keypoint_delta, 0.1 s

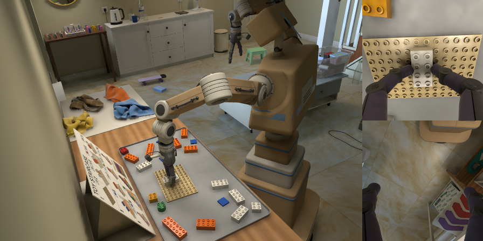R 279 542 1652, 0 100 0, -57 0 -82, 126, tips 0 -74 146, 0 74 147. L -108 777 897, 0 100 0, -35 0 94, 25, tips 0 20 145, 0 -21 146. Base. Camera 814, -4 50 87, 100 8 0

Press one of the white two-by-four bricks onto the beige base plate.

R501500500499500500499500501i500500500 L500506500505500486494500513t500474488i500536481 B500500500
